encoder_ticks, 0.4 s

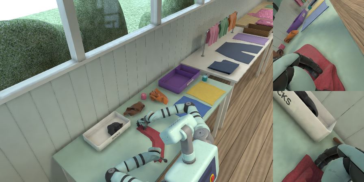R joints 81 67 -75 98 66 -63 82, 631 -242 16, 5 0 -100, 100 1 5, 45, tips 13 7 103, 18 65 105, 4 65 105. L joints 85 30 -79 126 63 -78 78, 345 -98 17, 2 -4 -100, -44 90 -4, 38, tips 12 -14 104, 18 -65 105, 4 -65 105. Torso joints 156. Base. Camera -165 632 1267, 55 -59 -59, -75 -66 -5
2969,2814,1189,3166,2804,1336,2983,45,13,7,103,18,65,105,4,65,105,3021,2386,1151,3476,2763,1163,2937,38,12,-14,104,18,-65,105,4,-65,105,156,0,0,2048

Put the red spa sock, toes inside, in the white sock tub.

2991,2830,1199,3174,2843,1318,2968,54,13,6,104,18,71,105,4,70,105,3057,2386,1173,3480,2812,1150,2947,48,13,-8,104,18,-70,105,4,-70,105,156,0,0,2048
